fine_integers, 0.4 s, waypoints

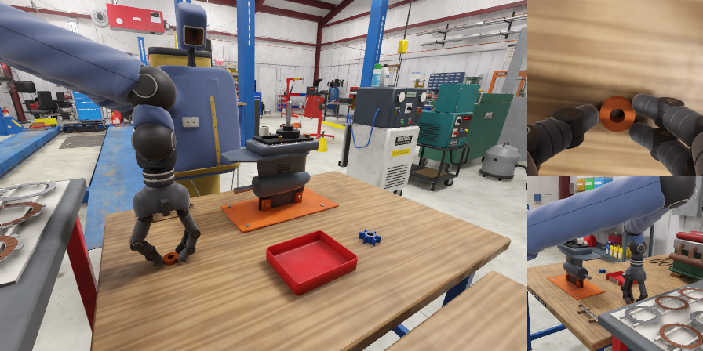R 698 -259 23, -1 0 -100, 0 100 0, 30, tips 0 -27 177, 15 26 178, -15 25 178. Camera 1212 -310 384, -81 48 -33, 50 87 2
69769,-25927,2267,-15,-31339,61,3048,0,-2745,17667,1517,2560,17830,-1517,2545,17819

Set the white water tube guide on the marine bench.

69786,-25950,2287,-12,-31403,-19,3816,0,-3052,17668,1517,2968,17833,-1517,2949,17820
